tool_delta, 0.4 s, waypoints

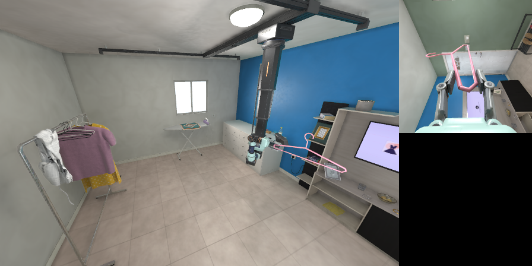R 625 500 969, 56 0 -83, 0 100 0, 44. Base. Camera 1938, -1 36 93, 100 2 0

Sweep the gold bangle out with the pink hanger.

R499501499500500501491 B567593600
